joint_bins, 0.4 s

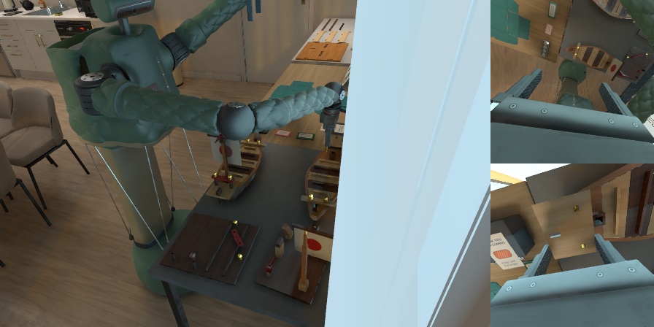R joints 88 4 -99 73 -90 81 -112, 834 207 124, 0 0 -100, 3 -100 0, 81. L joints 130 51 -87 120 -51 106 -98, 523 198 622, 0 0 -100, 14 -99 0, 110. Torso joints 697. Camera 1043 -1044 907, -36 73 -58, 92 39 -8

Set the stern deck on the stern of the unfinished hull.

120 126 124 123 123 121 127 165 128 128 128 128 128 128 128 255 128
